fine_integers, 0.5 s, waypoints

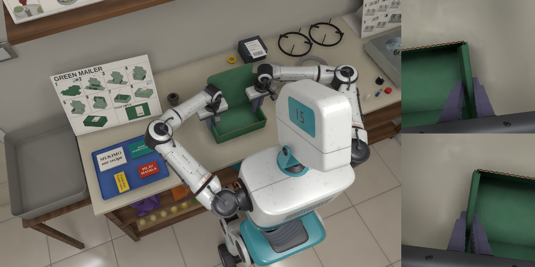R 481 -121 35, 0 1 -100, -2 100 1, 9. L 470 109 37, 1 -2 -100, -3 100 -2, 20. Base. Camera -202 395 1280, 46 -16 -87, -36 -93 -2
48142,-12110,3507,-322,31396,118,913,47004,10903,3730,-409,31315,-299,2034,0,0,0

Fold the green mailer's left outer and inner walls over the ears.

48108,-12430,3317,-370,31425,40,613,47068,11201,3903,-483,31402,59,822,-2,1,0
